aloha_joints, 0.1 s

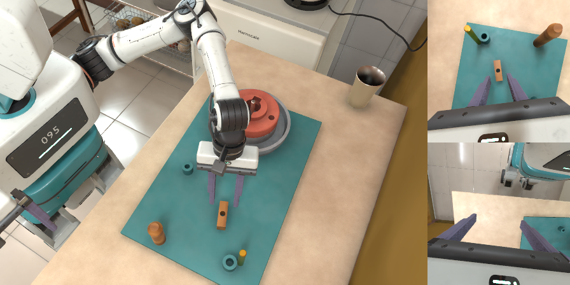R joints 151 46 -108 105 -43 107 -121, 323 -216 1223, 0 0 -100, 0 100 0, 128. L joints 122 33 -114 84 -58 74 -19, 538 136 1067, 12 -23 -97, -90 -44 0, 48. Torso joints 360. Camera 699 -155 1837, -30 45 -84, 83 55 0
[2.126, 0.581, -1.989, 1.473, -1.021, 1.284, -0.339, 0.37, 2.638, 0.806, -1.880, 1.826, -0.748, 1.862, -2.114, 1.00, 0.360]

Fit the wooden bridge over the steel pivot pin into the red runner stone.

[2.121, 0.584, -1.991, 1.482, -1.027, 1.275, -0.334, 0.37, 2.638, 0.806, -1.880, 1.826, -0.748, 1.861, -2.114, 1.00, 0.360]
